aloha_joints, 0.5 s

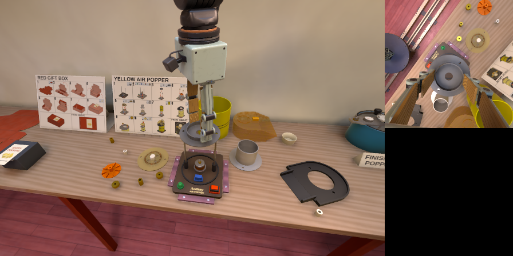R joints -34 29 107 0 44 -85, 619 398 221, 0 0 -100, 87 49 0, 82. Torso joints 52. Base. Camera 202 349 545, 77 13 -62, 14 -99 -3
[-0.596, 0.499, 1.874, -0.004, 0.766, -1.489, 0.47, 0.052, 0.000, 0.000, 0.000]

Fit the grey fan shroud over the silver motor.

[-0.596, 0.516, 1.883, -0.004, 0.741, -1.489, 0.41, 0.052, 0.000, 0.000, 0.000]
